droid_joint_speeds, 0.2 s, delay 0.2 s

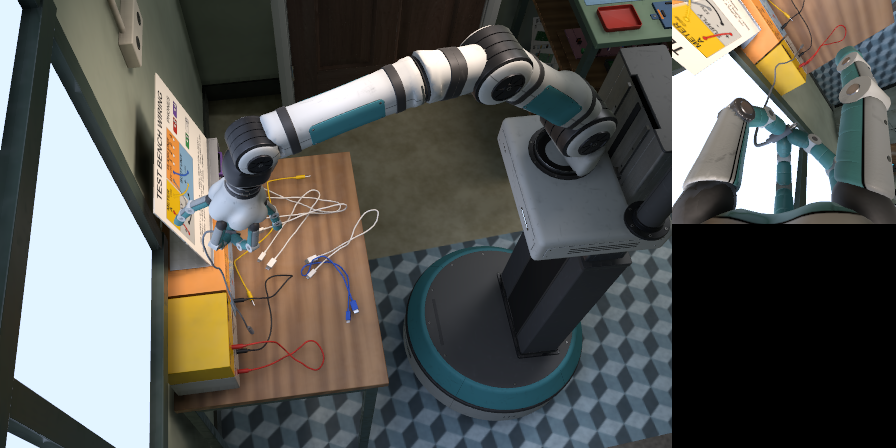R joints -15 38 59 0 66 -75, 763 189 1316, 27 7 -96, -2 100 6, 7, tips 0 -11 132, 89 -29 145, 7 10 132, -7 10 132, -89 -29 145. Torso joints 849. Base. Camera 628 781 2360, -5 -49 -87, -99 11 0

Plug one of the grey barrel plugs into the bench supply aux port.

[-0.02, -0.03, -0.15, -0.04, 0.14, 0.03, 1.00, 0.000, 0.000, 0.000, 0.000, 0.000, 0.000, 0.000, 0.000, 0.000, 0.000, 0.000, 0.000, 0.000, 0.000, 0.000, 0.000, 0.000, 0.000, 0.00]
